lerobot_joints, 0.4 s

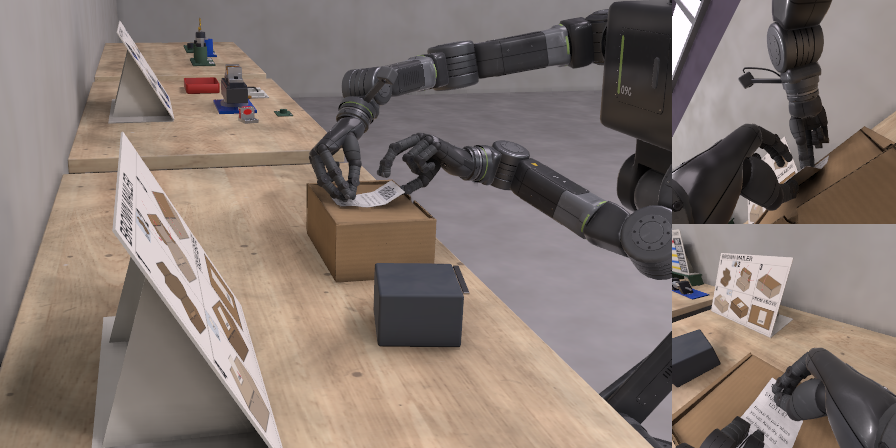R joints 81 11 -81 55 88 -41 35, 645 69 112, -14 55 -83, 97 26 1, 0, tips 16 41 124, 24 50 126, 6 49 123, -10 42 60, -22 40 55. L joints 35 15 -59 103 -55 -73 70, 567 65 131, 84 22 -49, -50 -1 -86, 26, tips 15 -23 124, 23 -64 125, 6 -64 125, -10 -40 65, -22 -39 59. Torso joints 303. Base. Camera 979 1391 495, -22 -93 -31, -97 23 1
{"right_j1.pos": 80.8, "right_j2.pos": 11.4, "right_j3.pos": -81.3, "right_j4.pos": 55.0, "right_j5.pos": 87.6, "right_j6.pos": -40.5, "right_j7.pos": 34.8, "right_grip.pos": 0, "right_thumb_x.pos": 15.6, "right_thumb_y.pos": 41.4, "right_thumb_z.pos": 123.6, "right_index_x.pos": 23.9, "right_index_y.pos": 50.2, "right_index_z.pos": 125.6, "right_middle_x.pos": 6.0, "right_middle_y.pos": 48.8, "right_middle_z.pos": 123.4, "right_ring_x.pos": -10.0, "right_ring_y.pos": 41.6, "right_ring_z.pos": 60.2, "right_little_x.pos": -21.7, "right_little_y.pos": 40.0, "right_little_z.pos": 54.7, "left_j1.pos": 35.2, "left_j2.pos": 15.5, "left_j3.pos": -58.5, "left_j4.pos": 102.8, "left_j5.pos": -55.5, "left_j6.pos": -72.7, "left_j7.pos": 69.9, "left_grip.pos": 27, "left_thumb_x.pos": 15.1, "left_thumb_y.pos": -23.4, "left_thumb_z.pos": 124.3, "left_index_x.pos": 23.2, "left_index_y.pos": -64.0, "left_index_z.pos": 125.4, "left_middle_x.pos": 6.3, "left_middle_y.pos": -64.1, "left_middle_z.pos": 125.2, "left_ring_x.pos": -10.1, "left_ring_y.pos": -40.1, "left_ring_z.pos": 65.0, "left_little_x.pos": -21.5, "left_little_y.pos": -39.0, "left_little_z.pos": 58.9, "t1.pos": 303.5, "forward.pos": 0.0, "left.pos": 0.0, "turn_left.pos": 0.0}

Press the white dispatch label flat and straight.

{"right_j1.pos": 80.4, "right_j2.pos": 11.5, "right_j3.pos": -81.7, "right_j4.pos": 55.1, "right_j5.pos": 87.4, "right_j6.pos": -40.6, "right_j7.pos": 34.8, "right_grip.pos": 0, "right_thumb_x.pos": 15.9, "right_thumb_y.pos": 45.0, "right_thumb_z.pos": 122.4, "right_index_x.pos": 23.2, "right_index_y.pos": 48.7, "right_index_z.pos": 124.5, "right_middle_x.pos": 5.8, "right_middle_y.pos": 49.1, "right_middle_z.pos": 124.3, "right_ring_x.pos": -10.1, "right_ring_y.pos": 41.7, "right_ring_z.pos": 60.2, "right_little_x.pos": -21.3, "right_little_y.pos": 40.0, "right_little_z.pos": 54.7, "left_j1.pos": 34.1, "left_j2.pos": 16.0, "left_j3.pos": -59.1, "left_j4.pos": 105.2, "left_j5.pos": -56.1, "left_j6.pos": -74.0, "left_j7.pos": 69.1, "left_grip.pos": 23, "left_thumb_x.pos": 15.1, "left_thumb_y.pos": -26.9, "left_thumb_z.pos": 124.3, "left_index_x.pos": 23.2, "left_index_y.pos": -64.1, "left_index_z.pos": 125.4, "left_middle_x.pos": 6.3, "left_middle_y.pos": -63.3, "left_middle_z.pos": 125.0, "left_ring_x.pos": -10.1, "left_ring_y.pos": -40.1, "left_ring_z.pos": 66.1, "left_little_x.pos": -20.9, "left_little_y.pos": -39.0, "left_little_z.pos": 58.7, "t1.pos": 303.2, "forward.pos": 0.0, "left.pos": -0.1, "turn_left.pos": 0.0}
